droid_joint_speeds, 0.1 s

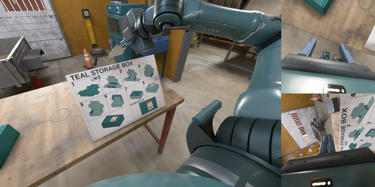R joints 140 70 -114 129 -111 63 -31, 487 -259 360, 86 9 -51, -50 -6 -86, 0. L joints 112 70 -103 142 78 -83 77, 370 242 172, 41 3 -91, 8 -100 0, 70. Torso joints 425. Base. Head -36 40. Camera 99 -50 482, 62 -45 -64, -59 -81 0

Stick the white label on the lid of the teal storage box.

[0.00, -0.02, 0.00, -0.01, 0.00, 0.00, 0.01, 1.00, 0.00, 0.02, 0.00, -0.01, 0.00, 0.01, -0.02, 0.36, 0.000, 0.038, 0.182, -0.09, 0.00, 0.00]
